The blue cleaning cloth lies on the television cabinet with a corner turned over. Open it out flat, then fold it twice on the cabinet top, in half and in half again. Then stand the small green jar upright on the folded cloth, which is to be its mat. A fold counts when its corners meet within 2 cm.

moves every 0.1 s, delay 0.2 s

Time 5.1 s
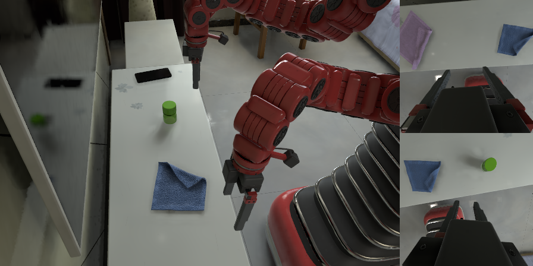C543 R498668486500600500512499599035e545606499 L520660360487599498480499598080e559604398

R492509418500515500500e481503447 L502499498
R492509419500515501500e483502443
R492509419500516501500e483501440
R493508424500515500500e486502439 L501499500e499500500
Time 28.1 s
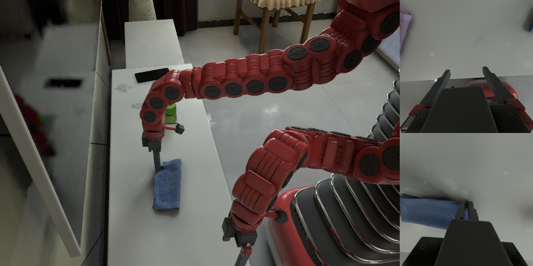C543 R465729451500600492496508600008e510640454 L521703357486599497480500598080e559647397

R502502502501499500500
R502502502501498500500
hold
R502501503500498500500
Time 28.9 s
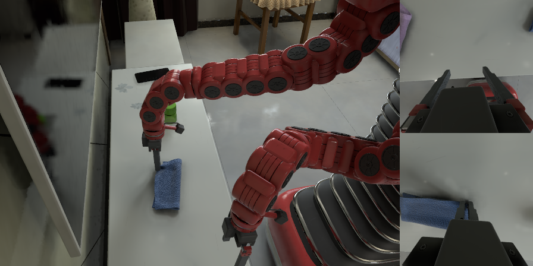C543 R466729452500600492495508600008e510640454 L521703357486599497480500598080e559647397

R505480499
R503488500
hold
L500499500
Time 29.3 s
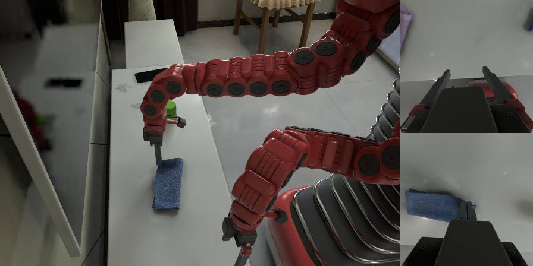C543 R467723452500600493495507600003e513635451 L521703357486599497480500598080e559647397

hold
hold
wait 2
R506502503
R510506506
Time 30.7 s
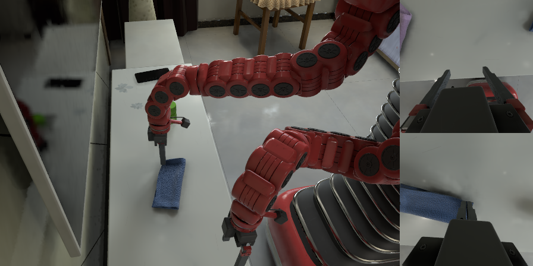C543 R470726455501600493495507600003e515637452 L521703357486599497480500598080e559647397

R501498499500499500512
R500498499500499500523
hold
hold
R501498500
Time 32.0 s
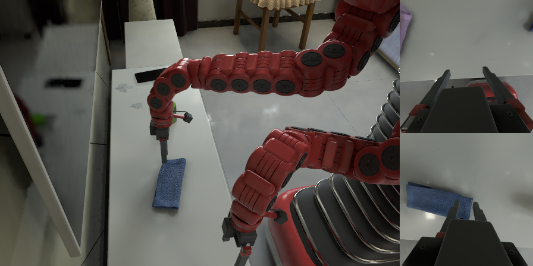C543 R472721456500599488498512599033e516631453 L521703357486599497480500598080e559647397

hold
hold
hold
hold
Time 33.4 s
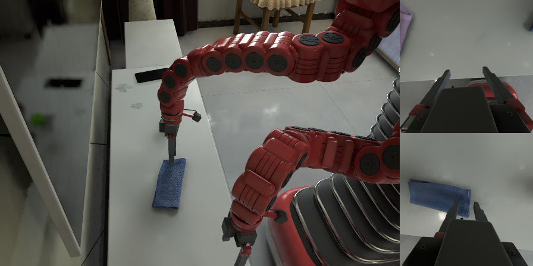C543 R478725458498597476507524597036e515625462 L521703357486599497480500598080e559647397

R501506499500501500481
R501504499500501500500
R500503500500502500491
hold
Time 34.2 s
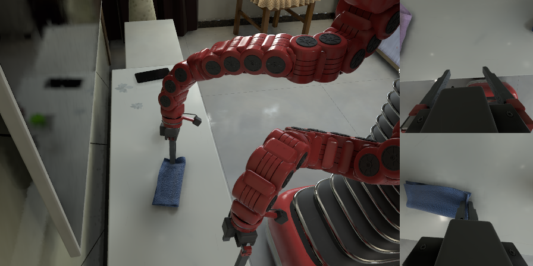C543 R478729458498597476510525596007e514628463 L521703357486599497480500598080e559647397

hold
R501503499500498500500
R501502499
R501495498
R501487496501499500500
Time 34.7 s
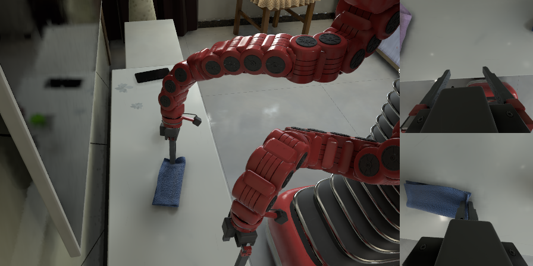C543 R478729458498597475509525596007e514628463 L521703357486599497480500598080e559647397

R501480495e499481497
R500477495500499500490e498474501
R500481497
R500489499500500500500
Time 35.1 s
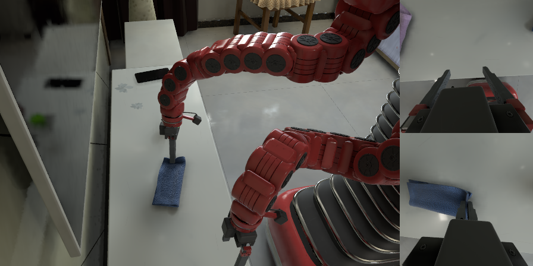C543 R478726457498597476508524597005e514626462 L521704357487599497480500598080e559647397

hold
hold
hold
hold
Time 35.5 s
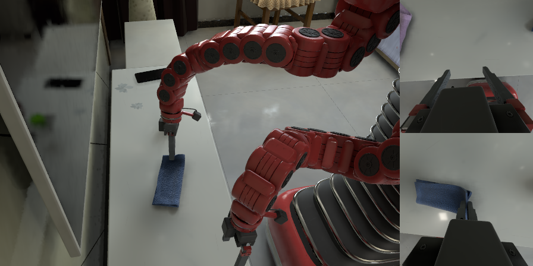C543 R478722457498597476507524597005e514620463 L521703357486599497480500598080e559647397

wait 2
R500492492
R499484482501500500500
R497476469503500500500
R496472459504500500500
R495476450504500500500
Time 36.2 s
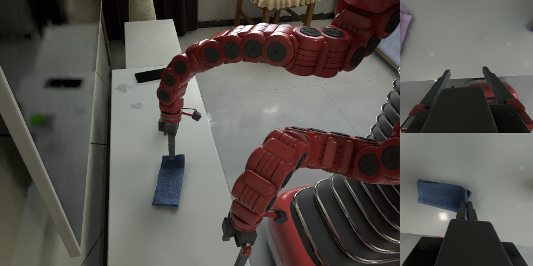C543 R478720455498597476507524597005e514619461 L521703357487599497480500598080e559647397

R495484445505500499500
R495497443505500499500
R494506444506500500500
R495513450505500500500
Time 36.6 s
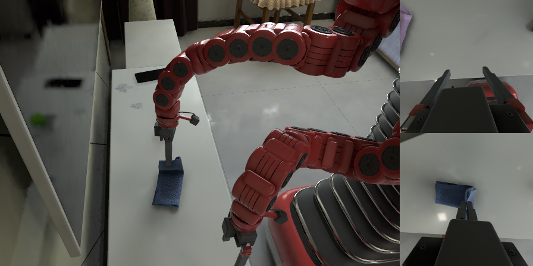C543 R476713441498598480508520598005e515613449 L521703357486599497480500598080e559647397

R495516458504500501500
R496517466503500501500
R498519472
R499518476502500500500
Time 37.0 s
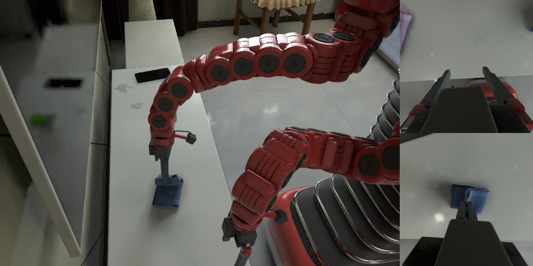C543 R474716425499599486508514599005e514617435 L521703357486599497480500598080e559647397

R499516479501500500510
R500511484501500500509
R500504489500500500508
hold
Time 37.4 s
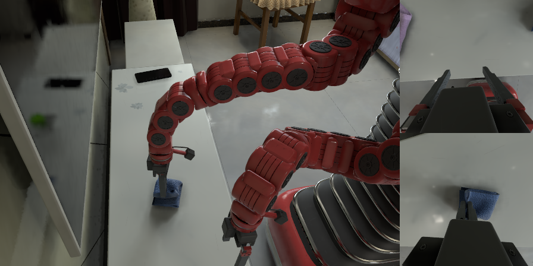C543 R474722417499599489508511599010e515625428 L521703357486599497480500598080e559647397

R501498498500500500506
R501489500
R501480501500500500507
R501474502
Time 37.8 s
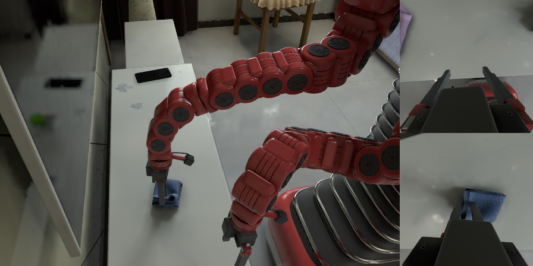C543 R473724414499599489508511599023e515627427 L521703357486599497480500598080e559647397

R501474503
R501481501
hold
hold
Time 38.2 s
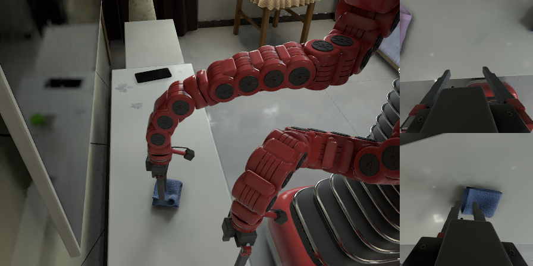C543 R474717414499599489508511599030e515620426 L521703357486599497480500598080e559647397

R500497500
hold
hold
R500495511500500501515
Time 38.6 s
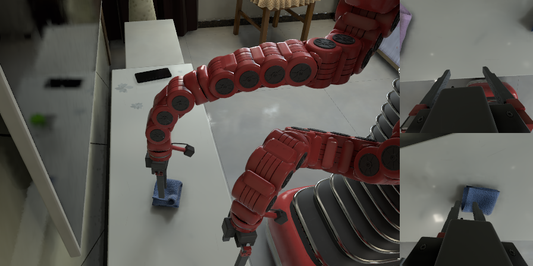C543 R474715415499599489508511599030e515618427 L521703357486599497480500598080e559647397

R500491523501499502531
R500485543501498502500e503488524
R501481559502498502536e504485533
R502480574503497502500e506485541
R502480582503497503500e507487546
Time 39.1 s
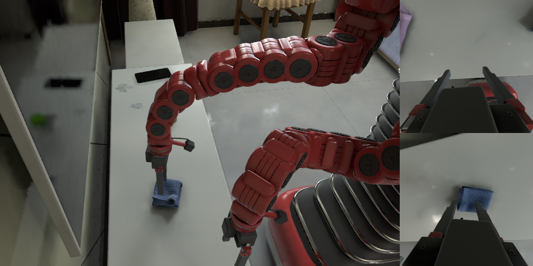C543 R473713420498599490507511599054e515615430 L521704357486599497480500598080e559647397

R502483586503496503500e504487552
R502487590503496503500e498483563
R501490591503497503500e496482568
R500491590503496503500e495486567
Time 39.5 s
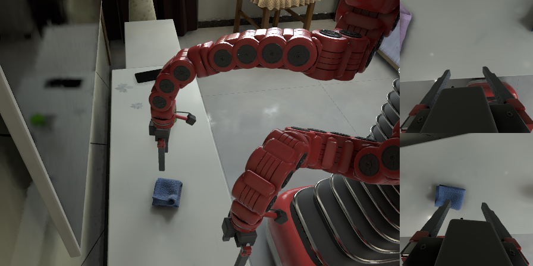C543 R473707444495600492503508600076e517610444 L521703357486599497480500598080e559647397

R500492591504497504500
R501493591503496504500
R502498591503497503500
R501502590503497503500
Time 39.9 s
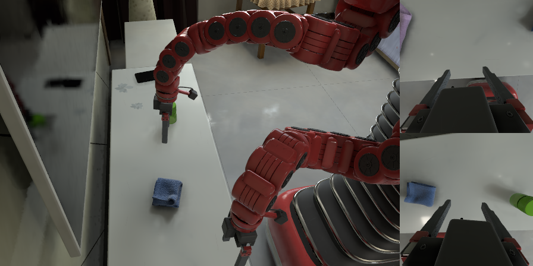C543 R472704472492599494499506600076e516606464 L521703357486599497480500598080e559647397

R501506583503497503500
R501508574503497503500e499519543
R502507557502498503500e501520532
R501505540e501519520
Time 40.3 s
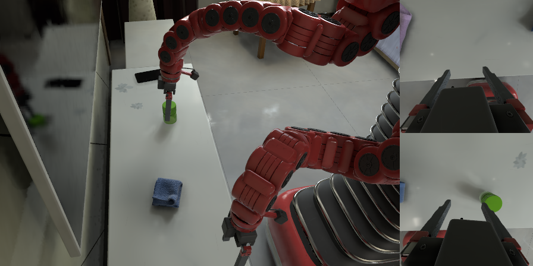C543 R472705500489599497495502600076e515606483 L521703357486599497480500598080e559647397

R499501522501499502500e501509511
hold
hold
R500498501
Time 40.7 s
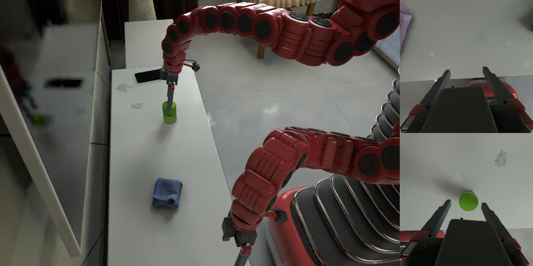C543 R472707515487599498494501600076e516611492 L521703357486599497480500598080e559647397

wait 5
R501498499
hold
hold
hold
R500506499
R500514499
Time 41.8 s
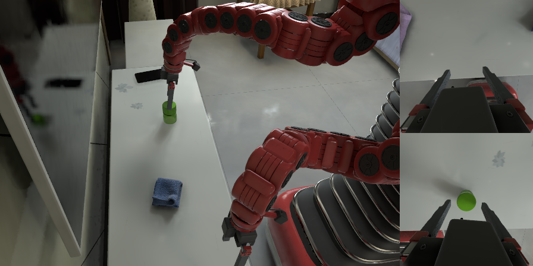C543 R472707516486599499493500600076e516612492 L521703357487599497480500598080e559647397

R499521499
R498524500
R498526499
R498527499
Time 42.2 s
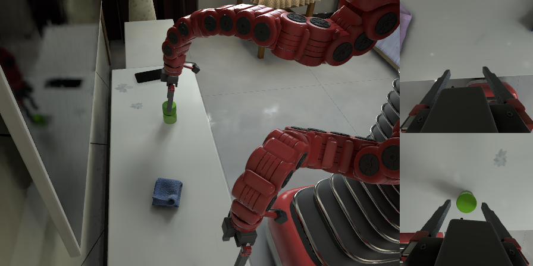C543 R471710515486599499493500600076e515614493 L521703357486599497480500598080e559647397

R497524499
R497520499
R499514500
hold
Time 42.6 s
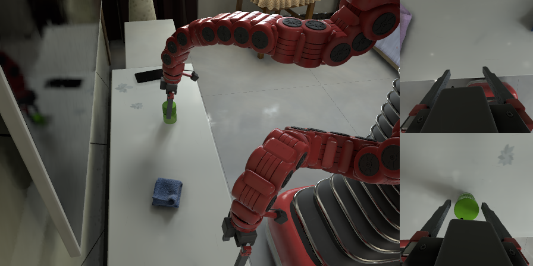C543 R470719515486599499493500600076e513622493 L521703357486599497480500598080e559647397

hold
R501499499500500501463
hold
hold
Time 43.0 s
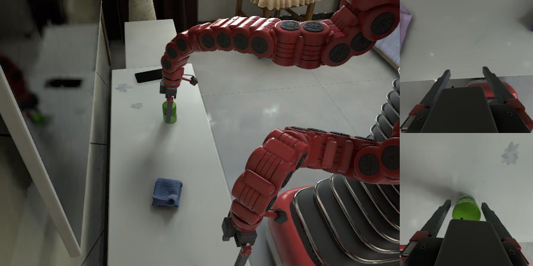C543 R470723515486599499493500600076e513626494 L521703357486599497480500598080e559647397

hold
hold
hold
R500496500
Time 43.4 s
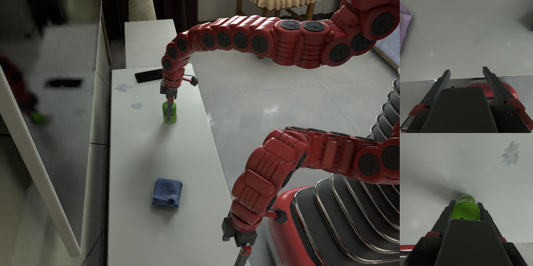C543 R470723515486599498493501600053e513625494 L521703357486599497480500598080e559647397

R500488500
R500478500
R501471500
R501470499
R502478500500500499500
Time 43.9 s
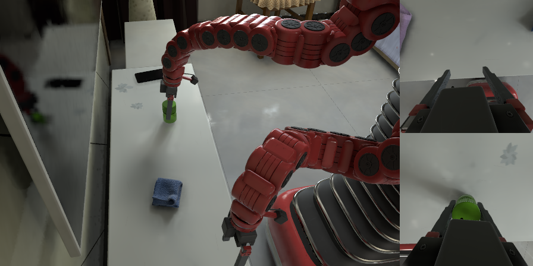C543 R470720515485599499493500600053e514623494 L521703357487599497480500598080e559647397

hold
hold
hold
hold
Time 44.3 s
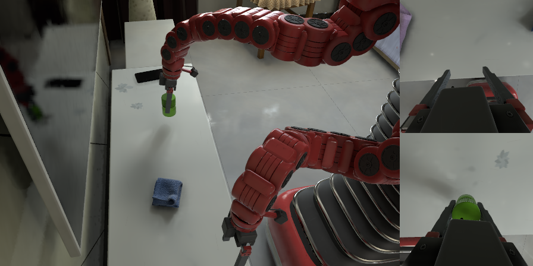C543 R470713515485599499493500600053e514616493 L521703357487599497480500598080e559647397

Re501506495
Re503511492
Re504517490 Le499500499
Re505521489 Le499500499
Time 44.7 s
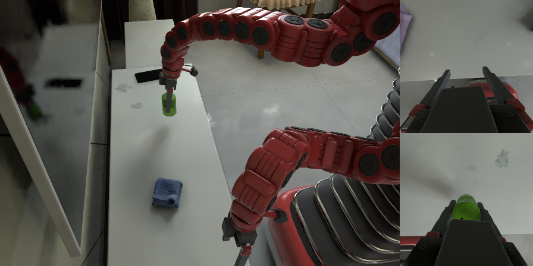C543 R470713515486599498493501600053e514617493 L521703357486599497480500598080e559647397

Re506524490 Le499500499
Re508524493
Re509525495
Re510525498
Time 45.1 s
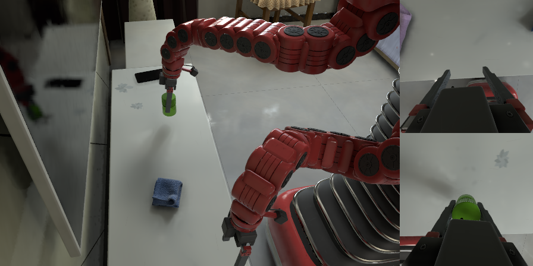C543 R470713516486599499493501600053e516622490 L521703357487599497480500598080e559647397

R500498500e510525502
Re510525506
R501498500e511525509
Re511524511
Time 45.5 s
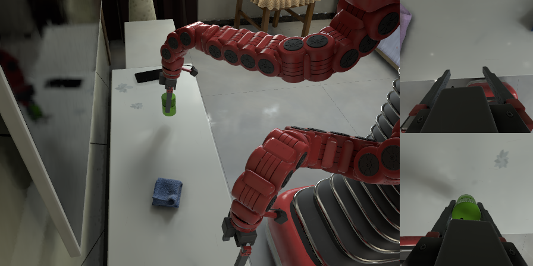C543 R470712516486599499493500600053e518629489 L521703357487599497480500598080e559647397

R502500496e511522510
R501498489500499500500e510517503
R503499478500498500500
R503497460500497500500
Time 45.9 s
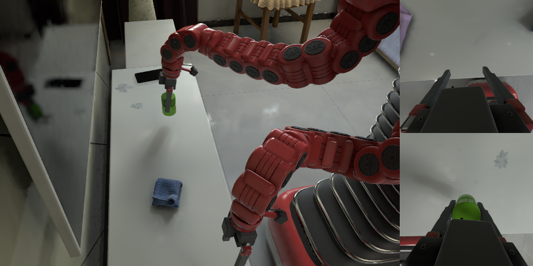C543 R470713515486599499493500600053e522637492 L521703357486599497480500598080e559647397

R503497445500496500500
R503495431500495500500
R504496424500494500500
R504495421500494500500e509515480
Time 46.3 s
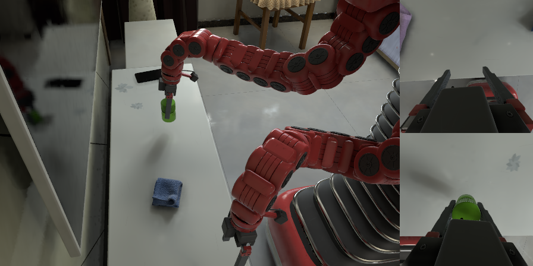C543 R470712503486599499490500600053e526641488 L521703357487599497480500598080e559647397

R504495420499494500500e504516481
R505496420499494499500
R505496419498494500500
R504495418499495500500
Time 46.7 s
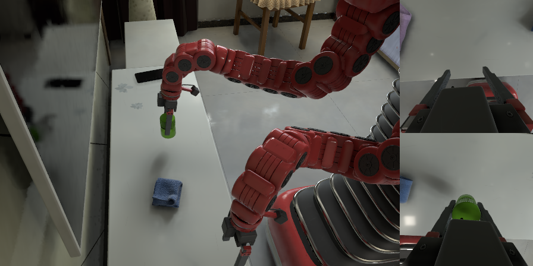C543 R472711480486599499484499599053e531646482 L521703357487599497480500598080e559647397

R504495417499495500500
R504495418499495500500e493497448
R503495418499494500500
R503495422500494500500
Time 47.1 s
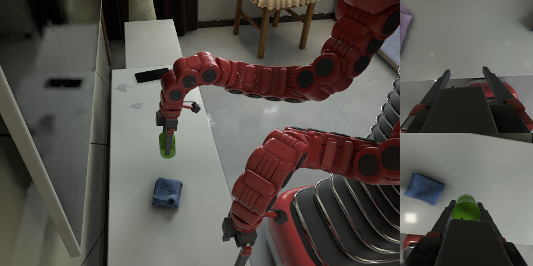C543 R473710454486599497478500598053e530649471 L521703357487599497480500598080e559647397

R504496428500495500500
R503500443500496500500
R502505458500497501500
R502512475
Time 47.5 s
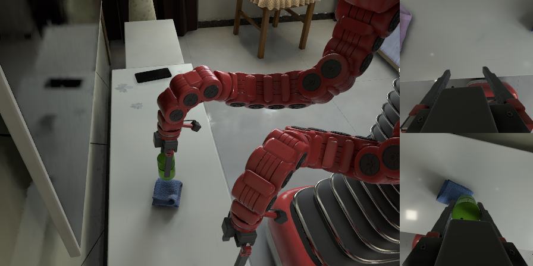C543 R474709431487599496473500596053e528648454 L521703357486599497480500598080e559647397

R501516487
R501518495
R501518498500500500512
R501514500
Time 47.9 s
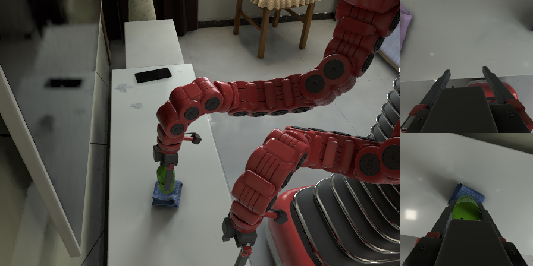C543 R475713422486599496471500596053e528649446 L521703357486599497480500598080e559647397

hold
hold
R501499500500500500512
R501492500
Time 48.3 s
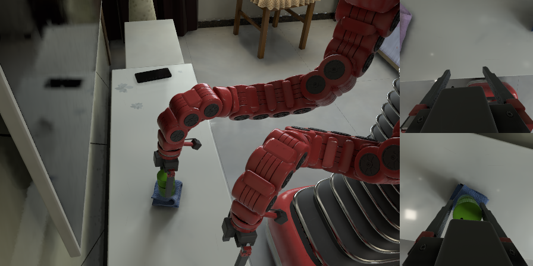C543 R475718422487599496471500596065e529651444 L521703357486599497480500598080e559647397

R502483501
R504470502
R506459503e500478510
R515456505e503477519
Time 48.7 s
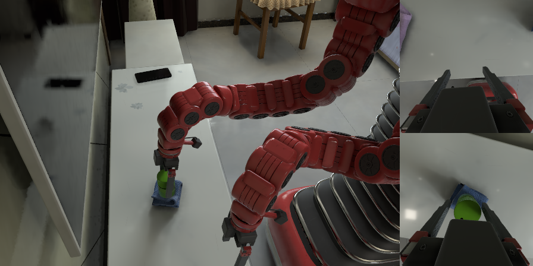C543 R475715422487599496471500596077e529651445 L521703357486599497480500598080e559647397

R527458507500500500503e507479529
R537466510e511485539
R544474512e514489542 Le499500499
R542483512500499499500e514490538
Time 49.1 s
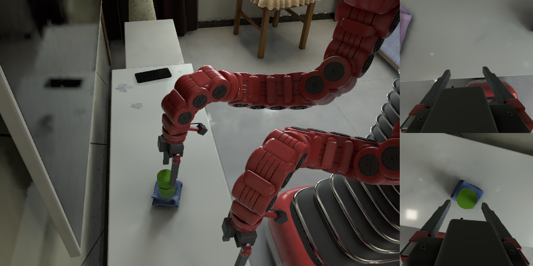C543 R479702423485599496471500596077e530645451 L521704357487599497480500598080e559647397

R535488510e510491530
R524493507e506493519
Re503496508
hold
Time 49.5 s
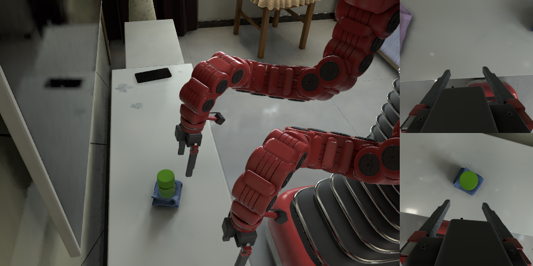C543 R491697427485599496470500596080e534642463 L521703357487599497480500598080e559647397

hold
hold
hold
hold
hold
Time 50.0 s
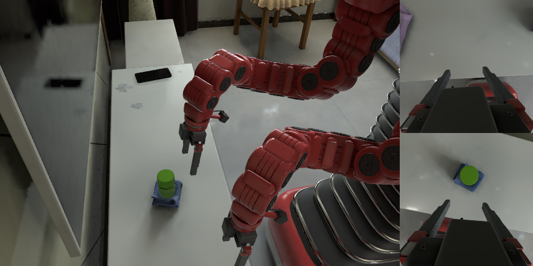C543 R493696428486599496470500596080e535640465 L521703357486599497480500598080e559647397

R501499501
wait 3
R501499500
hold
hold
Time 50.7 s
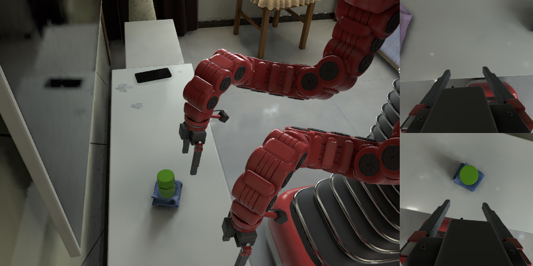C543 R493696428486599496470500596080e535640466 L521703357486599497480500598080e559647397

hold
hold
hold
hold
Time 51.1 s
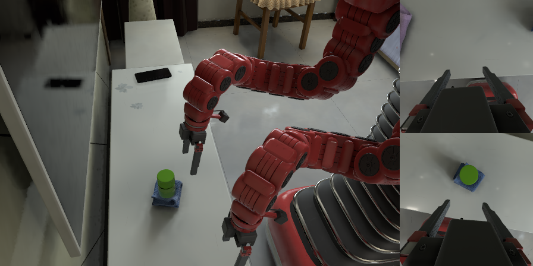C543 R493696428486599496470500596080e535640466 L521703357486599497480500598080e559647397

hold
hold
hold
hold
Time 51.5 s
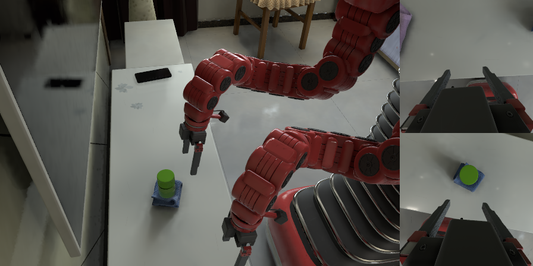C543 R493696428486599496470500596080e535640466 L521703357486599497480500598080e559647397

done
